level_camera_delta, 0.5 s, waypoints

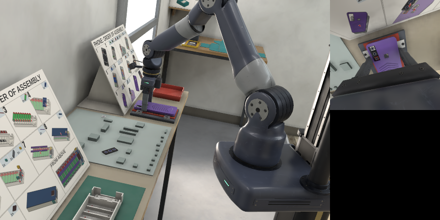R 3 553 1362, 0 100 0, 18 0 98, 78. Base. Camera 584, 5 39 92, 99 -14 0

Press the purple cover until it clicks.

R499498500499501501515 B500499500
